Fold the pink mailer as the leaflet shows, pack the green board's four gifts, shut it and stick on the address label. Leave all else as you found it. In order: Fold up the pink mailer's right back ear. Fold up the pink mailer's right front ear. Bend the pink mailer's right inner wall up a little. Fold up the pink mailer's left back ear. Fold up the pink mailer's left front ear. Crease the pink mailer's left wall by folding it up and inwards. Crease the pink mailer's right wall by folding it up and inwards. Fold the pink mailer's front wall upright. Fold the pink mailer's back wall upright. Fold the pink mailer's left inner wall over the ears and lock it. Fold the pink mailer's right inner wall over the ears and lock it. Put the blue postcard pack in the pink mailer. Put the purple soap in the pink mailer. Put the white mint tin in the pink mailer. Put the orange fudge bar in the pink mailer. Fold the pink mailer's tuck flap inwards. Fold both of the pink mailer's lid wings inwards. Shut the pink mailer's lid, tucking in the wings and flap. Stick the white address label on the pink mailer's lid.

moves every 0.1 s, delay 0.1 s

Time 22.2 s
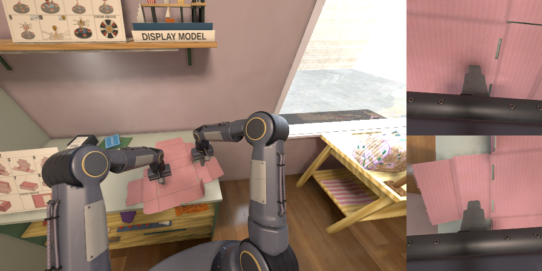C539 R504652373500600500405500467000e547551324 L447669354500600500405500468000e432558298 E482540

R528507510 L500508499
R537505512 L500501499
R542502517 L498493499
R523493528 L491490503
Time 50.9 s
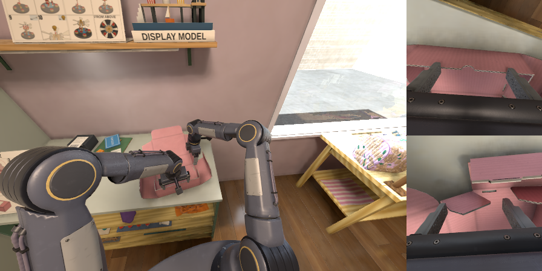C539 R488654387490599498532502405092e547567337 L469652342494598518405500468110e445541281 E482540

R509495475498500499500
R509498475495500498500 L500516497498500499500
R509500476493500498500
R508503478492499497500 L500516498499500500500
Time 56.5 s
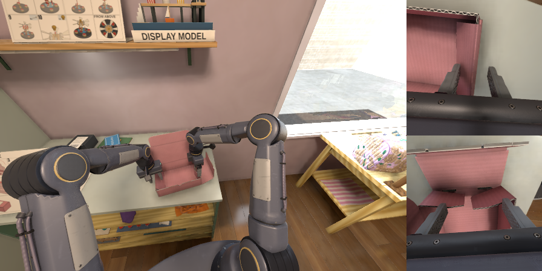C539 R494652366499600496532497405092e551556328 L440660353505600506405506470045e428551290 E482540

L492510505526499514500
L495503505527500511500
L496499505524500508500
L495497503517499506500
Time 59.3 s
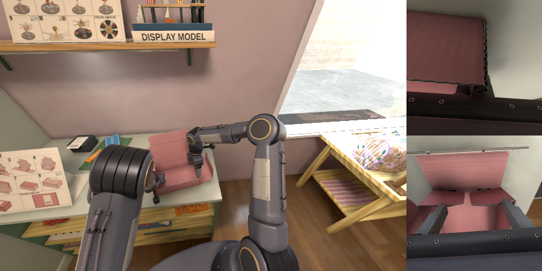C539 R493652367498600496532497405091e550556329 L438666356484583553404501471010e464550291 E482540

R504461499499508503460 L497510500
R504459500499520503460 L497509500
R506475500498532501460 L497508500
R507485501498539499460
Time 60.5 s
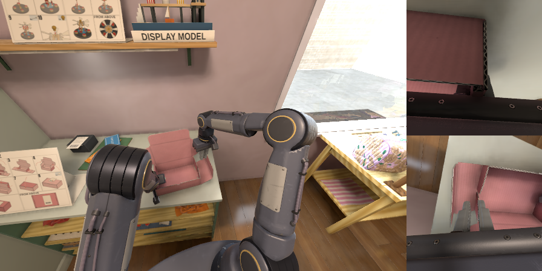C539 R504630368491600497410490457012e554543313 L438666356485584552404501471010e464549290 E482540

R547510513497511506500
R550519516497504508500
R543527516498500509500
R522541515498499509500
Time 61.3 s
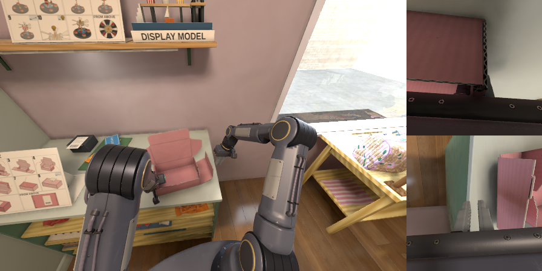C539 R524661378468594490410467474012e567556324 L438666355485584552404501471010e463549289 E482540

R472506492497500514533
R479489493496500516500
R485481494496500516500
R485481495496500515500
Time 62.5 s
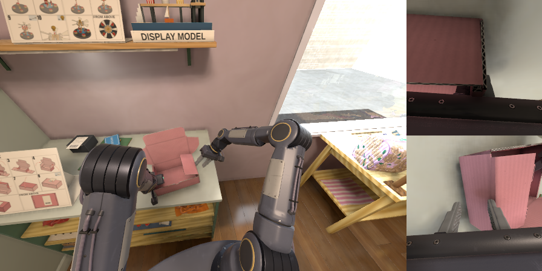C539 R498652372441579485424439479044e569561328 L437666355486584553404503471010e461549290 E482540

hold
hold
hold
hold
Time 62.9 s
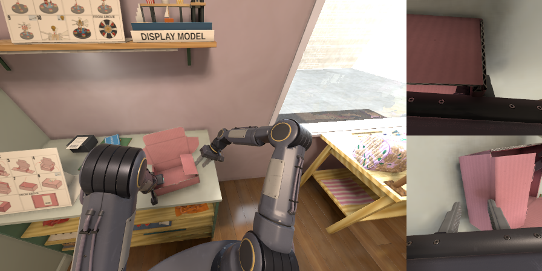C539 R498652372441579485424439479044e569561328 L437666355486584553404502471010e461549290 E482540

R502502496499498500500 L502508502502499503507
R511501499
R512497501
R508493502 L500508501502499503507
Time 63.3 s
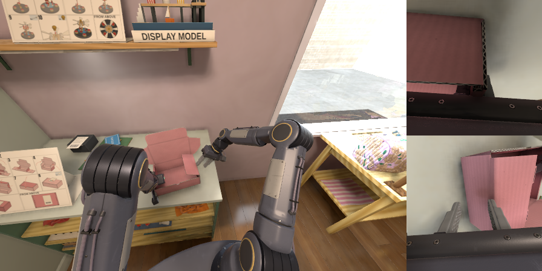C539 R501652372441579483424439478045e570562328 L438666355485584553404501471010e462549290 E482540

R491494497500500498500
R477497493501500497500e489497502 L499508501503500500507
R481499494501500497500
hold
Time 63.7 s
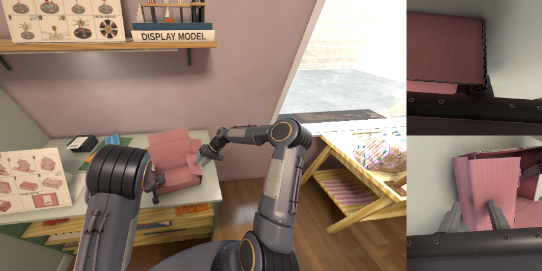C539 R497650371443580483423440478045e568560327 L438666355484584552404500471009e464549290 E482540

hold
L499508501
hold
R499500499
R493504498502499493500
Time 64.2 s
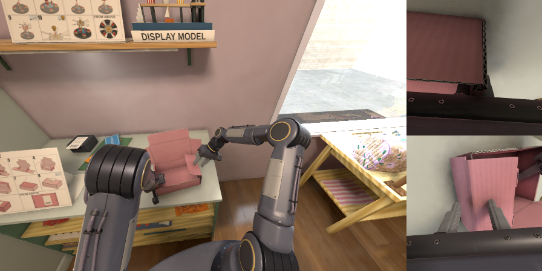C539 R496650371444581484422441478045e567560328 L438666355484584552404500471009e463549290 E482540

R485509496505498483500
R485513496507499476500
R491516497509500473500
R499517499508500474500
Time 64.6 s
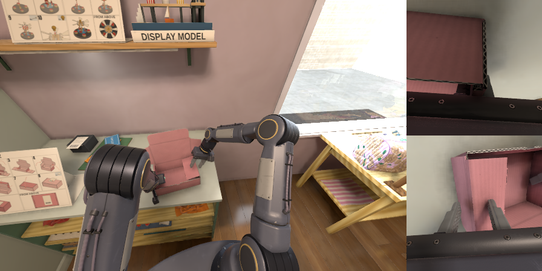C539 R491654370463592488412461473045e555556327 L438666355484584552404500471009e463549290 E482540

R505517501508500477500
R506517505516501486500
R504517508526502496464
R502510507527501502500
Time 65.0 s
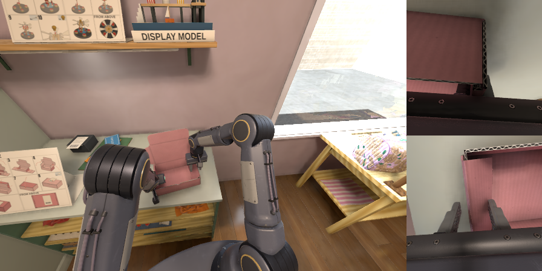C539 R492661371494600505405495471045e537552324 L438666355484584552404500471009e463549289 E482540

R500503505522500505500e476486478
R501500505519500505500e468490477
R503498506518501505500
R500496504515500505500
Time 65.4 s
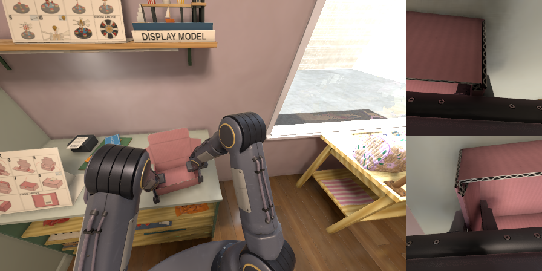C539 R492664373488591539404500471014e525546314 L438666356484584551405500470009e464549290 E482540

R498494505513501504500
R499494505509501502500
R499495504505501501497
hold
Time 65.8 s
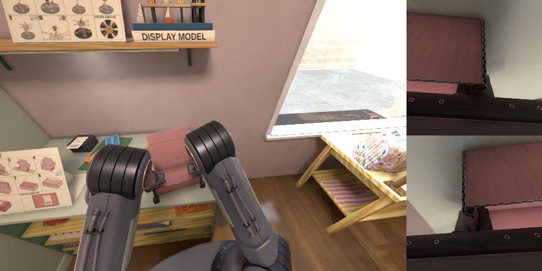C539 R492663374484584553405500470010e506547303 L438666356484584552405501469009e464549290 E482540

hold
L500509500
hold
hold
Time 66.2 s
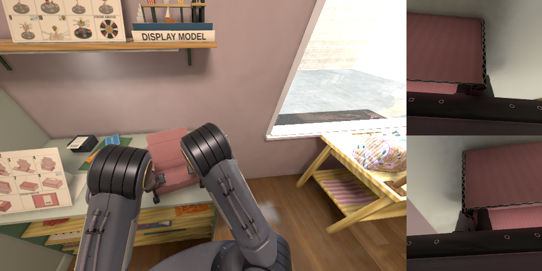C539 R492663374484583553405501470009e505547302 L438666356484584552405501469009e464549290 E482540

hold
hold
Re501500500
hold
R500502503e496504502
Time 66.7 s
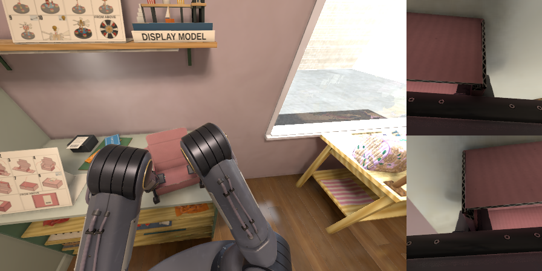C539 R492663374485583553405502470008e505547303 L438666356484584552405501469009e464549290 E482540

R500507503e491507504
R500513502e484513504
R499516502
R500522502
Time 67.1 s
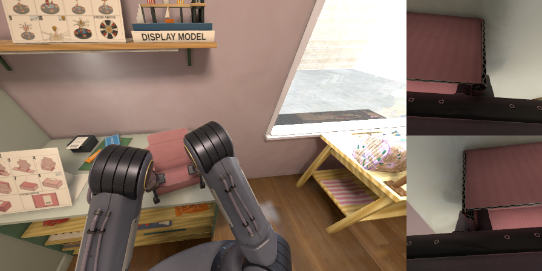C539 R492664374483583553405500469008e506547305 L437666356483584552405500469009e464550290 E482540

R500526502
R500527502
R500501502500500500500 L500501502500500500500
hold
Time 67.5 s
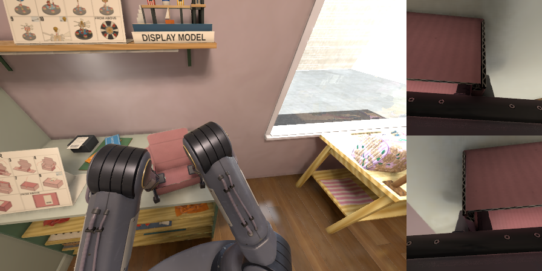C539 R492664375483583553405500469009e505548306 L437667357483584551405500469009e463550292 E482540

L499501501
R500501498
hold
hold
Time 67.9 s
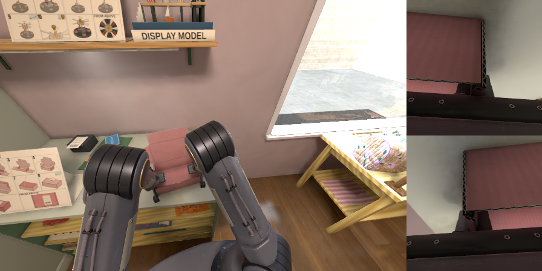C539 R492664375483583553405500469008e507547304 L438666356483585551405500469009e463549289 E482540

R500501498501502500500
R500501498502503500500
hold
hold
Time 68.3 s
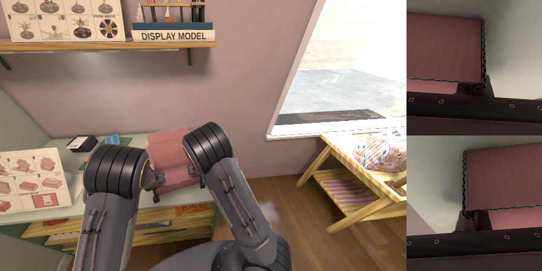C539 R492664374483583554405500470008e505547303 L437666356484584551405500469009e463549289 E482540

R500499499500500500500
hold
hold
hold
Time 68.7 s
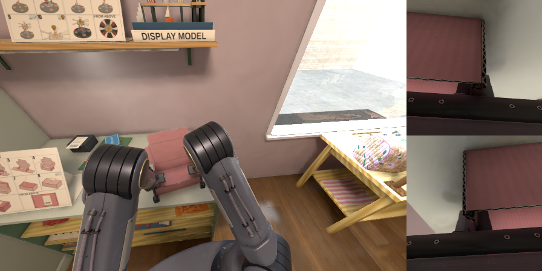C539 R492664374483583553405500469008e506547304 L438666356484585551405500469009e463549289 E482540

hold
R500499499500500500500
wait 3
R500500499500500500508
hold
hold
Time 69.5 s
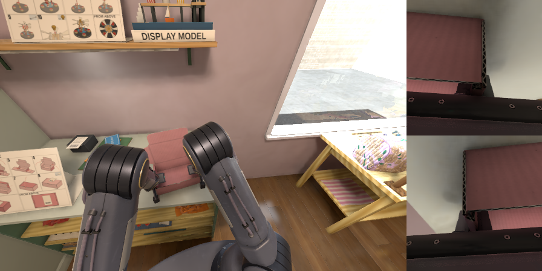C539 R492664374483583553405500469008e506547303 L438666356484585551405500469009e463549289 E482540

hold
hold
hold
R501499499500500500497
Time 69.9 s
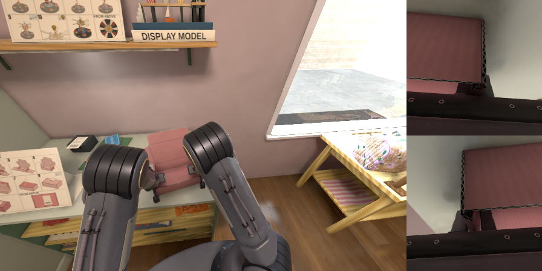C539 R492664374483583553405500469016e506547304 L438666356484585551405500469009e463549289 E482540

hold
hold
R501500500500500500497
hold
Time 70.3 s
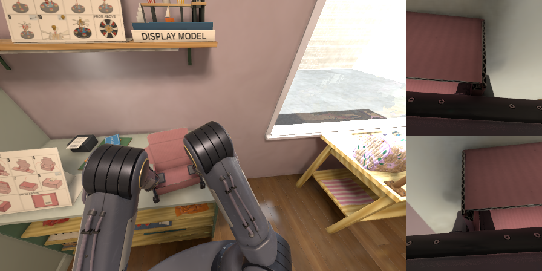C539 R492664374483583553405500469011e506547304 L438666356484585551405500469009e463549289 E482540

R501499499501500500497
hold
hold
hold
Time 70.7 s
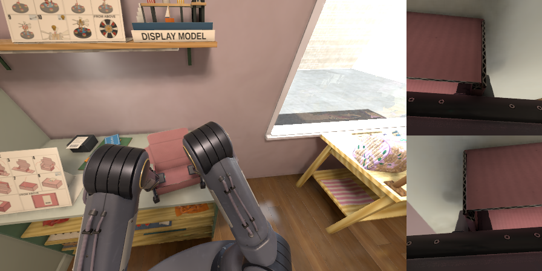C539 R493664374483583554405500469009e506547304 L438666356484585551405500470009e463549289 E482540

hold
hold
R499499500500500500505
hold
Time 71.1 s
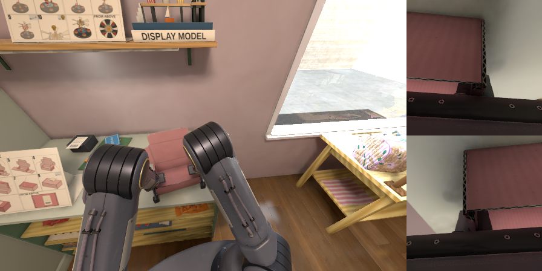C539 R493664374483583553405500469009e506547304 L438666356484585551405500469009e463549289 E482540

R500499499
hold
R500499499500501500505
R501499499500501500497
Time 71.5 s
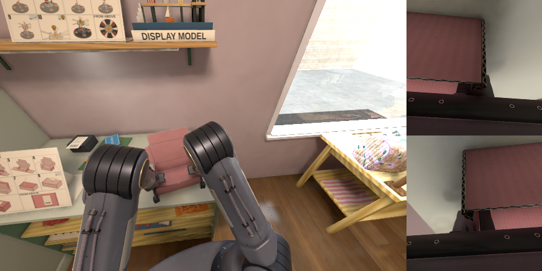C539 R492664374483583553405500469014e506547304 L438666356484585551405500469009e463549289 E482540

hold
hold
hold
hold
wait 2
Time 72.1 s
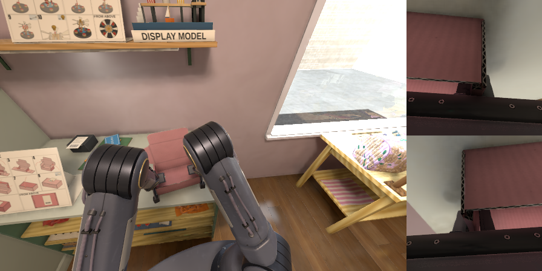C539 R492664374483583553405500470014e506547304 L438666356484585551405500469009e463549289 E482540

R500500500500500500497
hold
R500499499
hold
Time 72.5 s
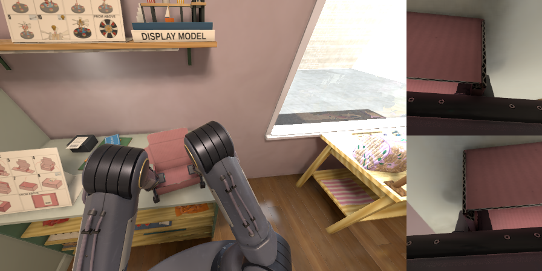C539 R492664374483583553405500469009e506547304 L438666356484585551405500469009e463549289 E482540

hold
hold
R500499499501500500505
R500499499502502501500
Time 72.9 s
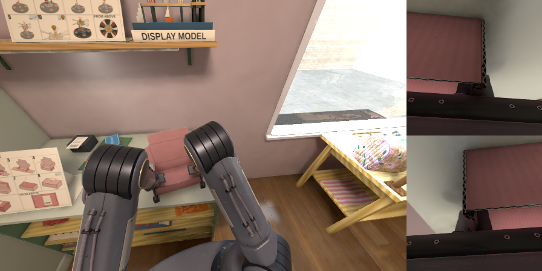C539 R492664374483583553405500469009e506547304 L438666356484585551405500469009e463549289 E482540

R500498499
hold
R499499500501501500505
R501499500501501500497
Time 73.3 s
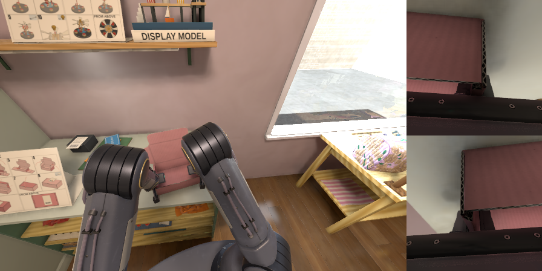C539 R492664374483582554404500471014e505547303 L438666356484585551405500469009e463549289 E482540

hold
hold
R500502501501501500500
R500505503502502501500
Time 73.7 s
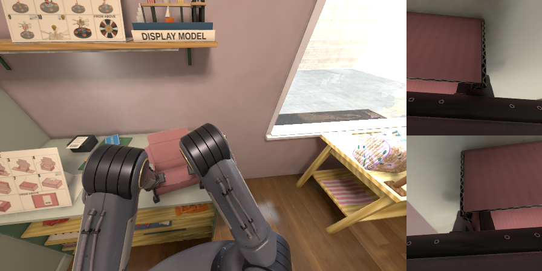C539 R492664374483582555404500471011e504548302 L438666356484585551405500469009e463549289 E482540

R500505503502502501497
R500507502
R500511502
R500515502
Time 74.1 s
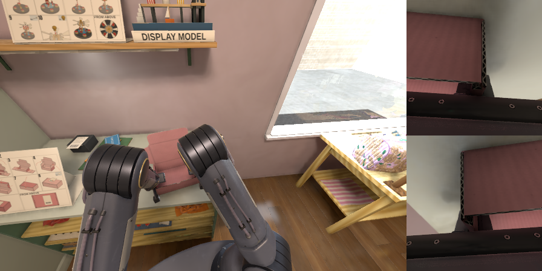C539 R492664375482581556404499471009e503549303 L437666356484585550405500469009e462549290 E482540

R500521502
R500526502500502499500
R500526501
R500501501500500500500 L500501501500500500500
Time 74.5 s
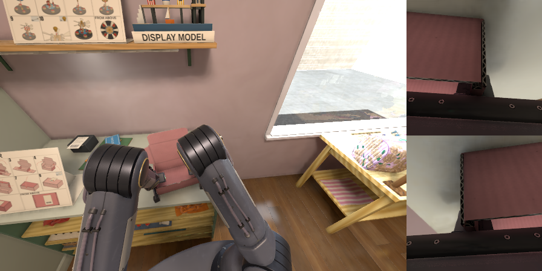C539 R492665376482581556404499471010e502550305 L437667357483585550405500469009e462550292 E482540

R500500502500500500496
R499501502
hold
R499500500501502501510
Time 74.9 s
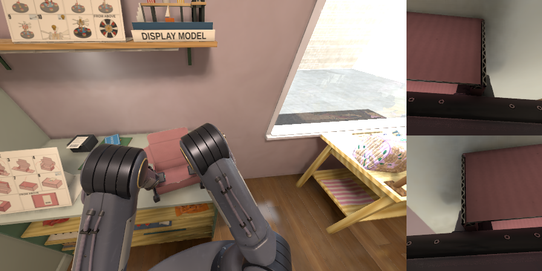C539 R492665375482582555405499470009e504549304 L438666356483585550405500469009e462549289 E482540

L500499499
hold
hold
R500500499501501501491
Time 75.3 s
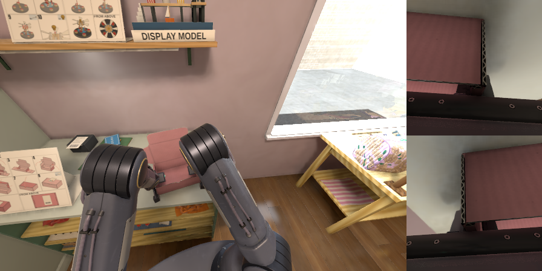C539 R492665375482581555404499470019e504549304 L438666356483585550405500468009e462549289 E482540

hold
R500501499500500500509 L501499499500500500519
hold
hold
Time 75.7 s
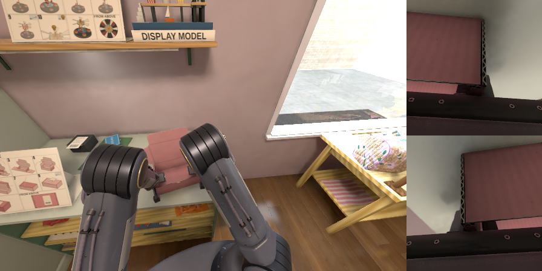C539 R492665375482582555404498470014e504549304 L438666356483585550405500468009e462549289 E482540

hold
hold
hold
R500498498499501500500 L500497499498500499500
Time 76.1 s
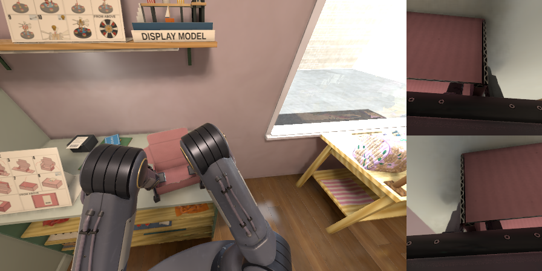C539 R492665375482582555404498470028e504549304 L438666356484585550405500468028e462549289 E482540

R500489495492501497500 L502483496490500497500
R501477493486500495500 L503466493482500495500e432480478
R503467492483499494500e574484516 L501456490479500493500e445486477
R505462490479499493500e557492510 L497454481478498492500
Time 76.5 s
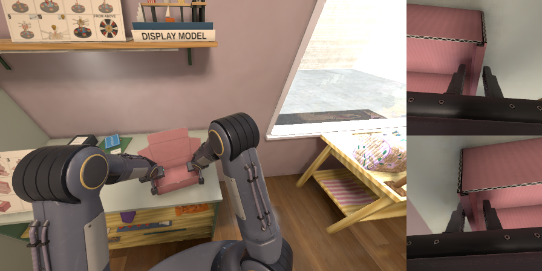C539 R493659373487590542404499472028e520543308 L439656354488594533405499468028e446543284 E482540

R506461484477499493500e539497505 L489455471481495492540
R514467477481499494500 L476463461488490495540
R523478472487499496500 L466474453495486498540
R533487467 L460479448498484499540
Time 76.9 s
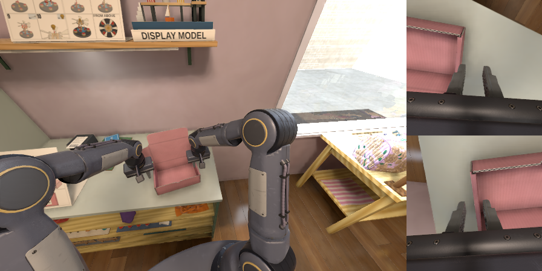C539 R497644365495599514405500470028e539540309 L431639341495599511409500458029e432537271 E482540

R538494464498500500500 L458481448499484500540
R539497464 L459481449500485501540
R540497464 L458480449500484501540
R539496465 L458481449500484500530
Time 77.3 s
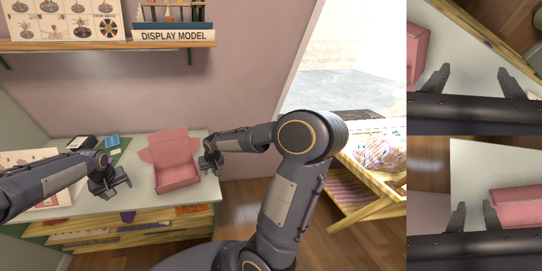C539 R513641350496599511405499470028e552534298 L413630319493599509422500438087e425532250 E482540

R535497468 L458481448500484500500
R521498480 L458481448499484501500
L459481450499484501500
L459482451499484501500
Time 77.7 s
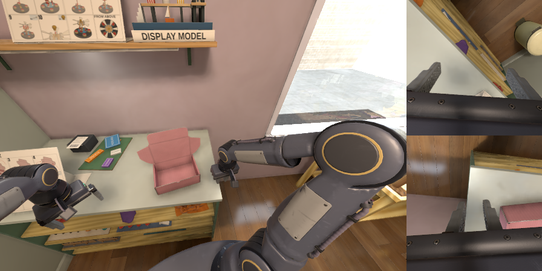C539 R525640340495599511405499470028e564532286 L394622297491599507439500421110e421532227 E482540

L458481450500484501500
L458481449500485501500
L458480448500484500500
L459480449499484500500
